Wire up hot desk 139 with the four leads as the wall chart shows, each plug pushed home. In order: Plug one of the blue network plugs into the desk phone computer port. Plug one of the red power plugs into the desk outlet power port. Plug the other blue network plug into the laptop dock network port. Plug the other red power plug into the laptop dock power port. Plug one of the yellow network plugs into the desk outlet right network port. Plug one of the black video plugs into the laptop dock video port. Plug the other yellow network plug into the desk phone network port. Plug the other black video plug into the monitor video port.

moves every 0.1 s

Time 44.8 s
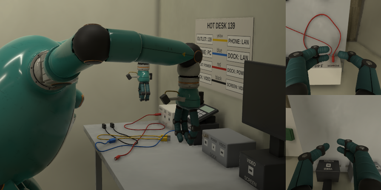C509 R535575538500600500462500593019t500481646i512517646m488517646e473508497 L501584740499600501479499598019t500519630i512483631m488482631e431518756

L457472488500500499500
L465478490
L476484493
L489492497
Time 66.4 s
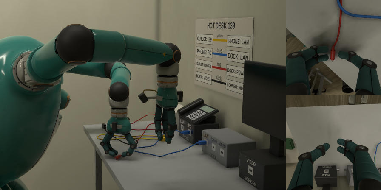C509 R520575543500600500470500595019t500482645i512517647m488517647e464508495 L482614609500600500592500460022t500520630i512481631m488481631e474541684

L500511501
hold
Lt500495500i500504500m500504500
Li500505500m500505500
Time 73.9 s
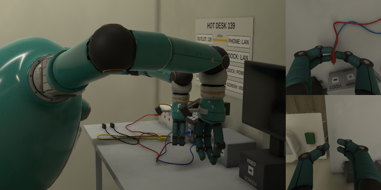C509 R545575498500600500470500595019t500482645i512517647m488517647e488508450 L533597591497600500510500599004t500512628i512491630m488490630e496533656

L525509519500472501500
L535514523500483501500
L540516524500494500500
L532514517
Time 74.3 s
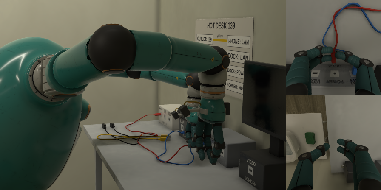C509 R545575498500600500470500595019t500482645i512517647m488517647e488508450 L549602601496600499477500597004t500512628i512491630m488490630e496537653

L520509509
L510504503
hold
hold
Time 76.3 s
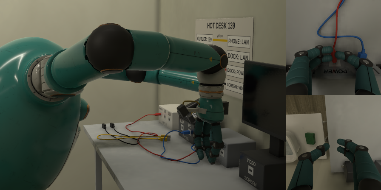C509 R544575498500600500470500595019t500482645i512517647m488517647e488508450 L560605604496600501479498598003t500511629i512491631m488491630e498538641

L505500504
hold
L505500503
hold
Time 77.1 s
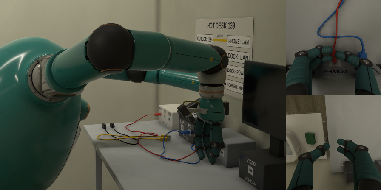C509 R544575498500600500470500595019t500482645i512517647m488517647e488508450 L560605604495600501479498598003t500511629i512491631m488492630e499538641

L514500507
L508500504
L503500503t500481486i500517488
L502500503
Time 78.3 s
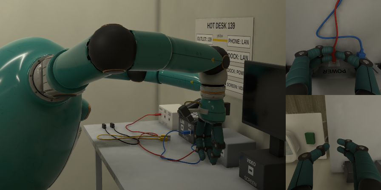C509 R545575498500600500470500595019t500482645i512517647m488517647e488508450 L559605605496600501481498598003t500511629i512492631m488491630e498538644

L497501500
L499501500500501500500
L500500499
hold
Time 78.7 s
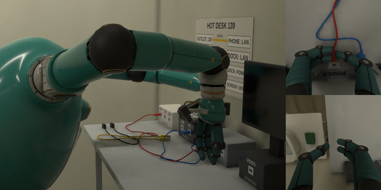C509 R545575498500600500470500595019t500482645i512517647m488517647e488508450 L558605605496600501484498599003t500512629i512492631m488491631e498538645

hold
L501500500499500500500
hold
L502500501
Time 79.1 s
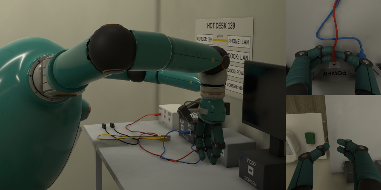C509 R545575498500600500470500595019t500482645i512517647m488517647e488508450 L559605605495600500484499599003t500512629i512492631m488491631e498538645

L504500501
L505500501
L506500502
L508501502500501500500
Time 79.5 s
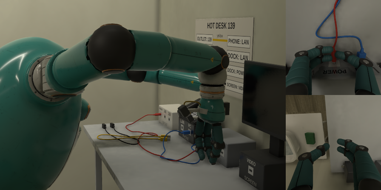C509 R544575498500600500470500595019t500482645i512517647m488517647e488508450 L560605605495600500484499599003t500512629i512491631m488491630e498538643

L510501503500502499500
L513500504500502499500
L515500505
L515500506
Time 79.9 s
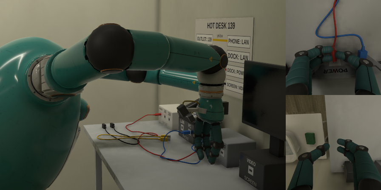C509 R544575498500600500470500595019t500482645i512517647m488517647e488508450 L561605605495600500486499599003t500512629i512491632m488492630e498539640

hold
L510500504
L506499503
hold
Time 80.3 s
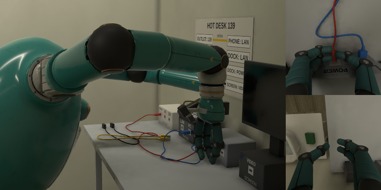C509 R544575498500600500470500595019t500482645i512517647m488517647e488508450 L561605605496600500486499599003t500512629i512490633m488492630e498538641

hold
hold
L507500503
L506500503
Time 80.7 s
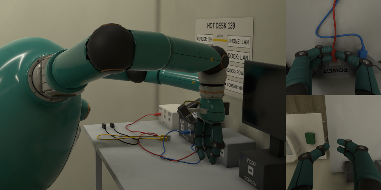C509 R544575498500600500470500595019t500482645i512517647m488517647e488508450 L561605605496600500486499599003t500512629i512490633m488492630e498538641

L499499499
L491499494
L481500484500500500500t500480486i500518488
L474500475
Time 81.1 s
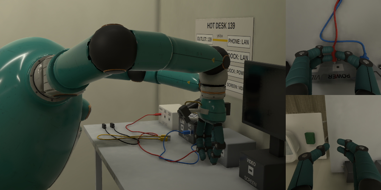C509 R545575498500600500470500595019t500482645i512517647m488517647e488508450 L555605600497600500486499599003t500512629i512491632m488492631e498538646

L474500472500500499500
L477501471
L479503470t500483488i500515490m500515491
L480503469500500499500t500485490i500513491m500513492
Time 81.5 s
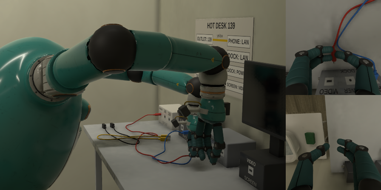C509 R545575498500600500470500595019t500482645i512517647m488517647e488508450 L545606588498600500485499599003t500511630i512491632m488491631e498538645

L481504468
L482506468499500499500
L483511469
L485514472
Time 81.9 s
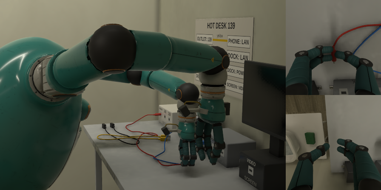C509 R545575498500600500470500595019t500482645i512517647m488517647e488508450 L537610574499600500486500599003t500512630i512491632m488491631e498540639

L490515480
L495514489500500499500i500513492
L498509496t500490493i500508494m500507495
Lt500500498i500498497m500498498
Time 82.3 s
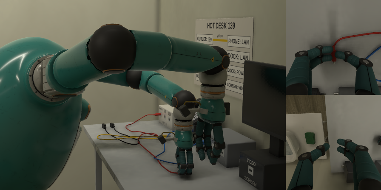C509 R545575498500600500470500595019t500482645i512517647m488517647e488508450 L535614570501600500486500599003t500512629i512491631m488491631e498543635

Lt500507500i500491499m500491500
Lt500508501i500490500m500491500
Lt500508501m500492500
Lt500503500m500497500
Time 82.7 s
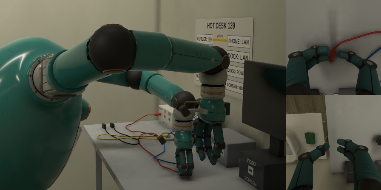C509 R545575498500600500470500595019t500482645i512517647m488517647e488508450 L535615570500600500486500599019t500519630i512482631m488482631e498544635

Li500499500
L501498500
L504491501
L506483501
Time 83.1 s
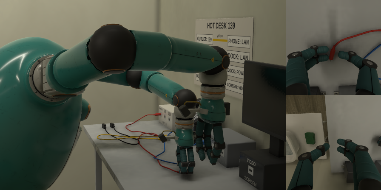C509 R545575498500600500470500595019t500482645i512517647m488517647e488508450 L536612570500600500486500599021t500520629i512481631m488482631e498543635

L507479501
L508479501
L508479502
L507481501
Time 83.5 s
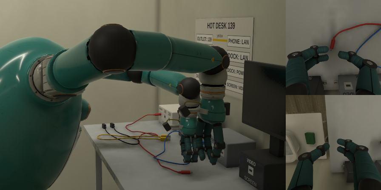C509 R545575498500600500470500595019t500482645i512517647m488517647e488508450 L539603571500600500486500599021t500520629i512481631m488482631e499538635

L504488500
L501496500
hold
hold
L497507499500503500500m500499500
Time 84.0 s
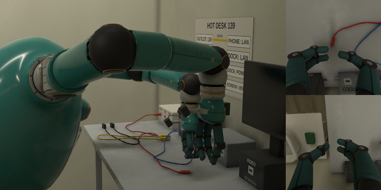C509 R545575498500600500470500595019t500482645i512517647m488517647e488508450 L540601571500600500486500599021t500520629i512481631m488482631e499536634

L493515499500507500500
L491519498500510500500
L491519498500510500500
L492519498500508500500
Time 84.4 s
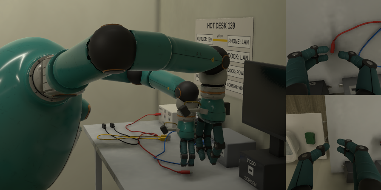C509 R545575498500600500470500595019t500482645i512517647m488517647e488508450 L537608570500600500498500600022t500520629i512481631m488481631e499540635

L494518499500505500500
L497516499
L499514500
hold
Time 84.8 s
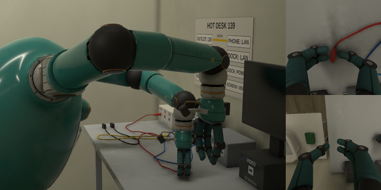C509 R545575498500600500470500595019t500482645i512517647m488517647e488508450 L535615570500600500503500600021t500520629i512481631m488481630e498544635

L500503501
Lt500496500i500504500m500504500
Li500505500
Lt500496501m500504501
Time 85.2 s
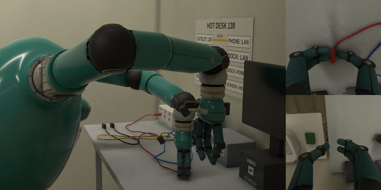C509 R545575498500600500470500595019t500482645i512517647m488517647e488508450 L535615570500600500503500600015t500516628i512485630m488484630e498544635

Lt500497501i500504501m500504501
Li500504501m500504501
Lt500498501i500505501m500504501
Lt500497500i500505500m500505500
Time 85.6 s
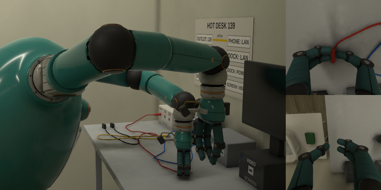C509 R545575498500600500470500595019t500482645i512517647m488517647e488508450 L535615570500600500503500600008t500514629i512490631m488488631e498544635

Lt500502500i500505500m500499500
L500503501t500499499i500501499m500501499
Lt500494497i500505497m500506497
Lt500489494i500508495m500510495
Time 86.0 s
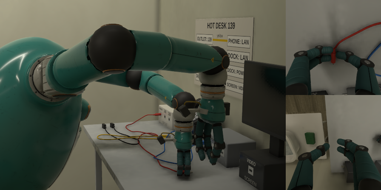C509 R545575498500600500470500595019t500482645i512517647m488517647e488508450 L535615570500600500503500600006t500513628i512491630m488489630e498544635

Lt500488494i500509495m500510495
L500501501
L500497501i500509495
L500491501
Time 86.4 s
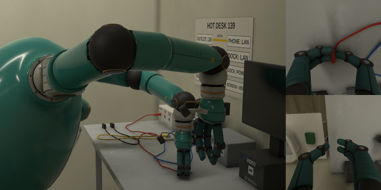C509 R545575498500600500470500595019t500482645i512517647m488517647e488508450 L535615570500600500503500600004t500512628i512492630m488489630e498544635

L500481500i500510495m500510495
L500475500
L500475500
L500479500
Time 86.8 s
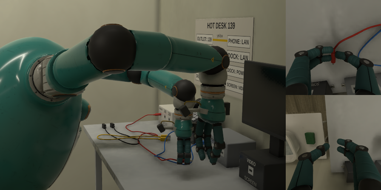C509 R545575498500600500470500595019t500482645i512517647m488517647e488508450 L535605570500600500503500600004t500512628i512492630m488489630e499539636

L500488500
hold
hold
hold
L504497509500498501500
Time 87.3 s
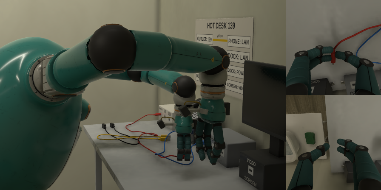C509 R545575498500600500470500595019t500482645i512517647m488517647e488508450 L535603570500600500503500600004t500512628i512492630m488489630e499537636

L509495521500494501500
L513495534501488501500
L515497544501484502500
L517500547501484502500
